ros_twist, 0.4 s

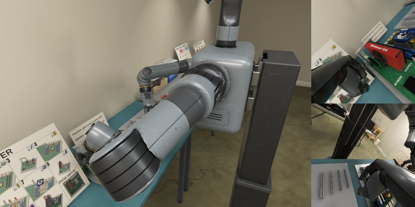R 419 -212 125, 2 -1 -100, -63 78 -2, 9, tips 16 28 124, 25 64 125, 6 44 75, -13 40 67. L 456 241 129, 0 0 -100, -95 30 0, 20, tips 16 -29 123, 25 -65 125, 6 -65 125, -13 -41 67. Base. Camera -32 741 702, 37 -83 -43, -91 -41 0

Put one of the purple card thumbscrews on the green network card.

right_twist: {linear: {x: -0.053, y: -0.204, z: -0.038}, angular: {x: 0.03, y: 0.02, z: 0.40}}
right_gripper: {position: 0.010}
right_thumb: {thumb_x: 0.000, thumb_y: 0.000, thumb_z: 0.000}
right_index: {index_x: 0.000, index_y: 0.000, index_z: 0.000}
right_middle: {middle_x: 0.000, middle_y: 0.000, middle_z: 0.000}
right_ring: {ring_x: 0.000, ring_y: 0.000, ring_z: 0.000}
left_twist: {linear: {x: 0.000, y: 0.000, z: 0.000}, angular: {x: 0.00, y: 0.00, z: 0.00}}
left_gripper: {position: 0.019}
left_thumb: {thumb_x: 0.000, thumb_y: 0.000, thumb_z: 0.000}
left_index: {index_x: 0.000, index_y: 0.000, index_z: 0.000}
left_middle: {middle_x: 0.000, middle_y: 0.000, middle_z: 0.000}
left_ring: {ring_x: 0.000, ring_y: 0.000, ring_z: 0.000}
cmd_vel: {linear: {x: 0.000, y: 0.000}, angular: {z: 0.000}}
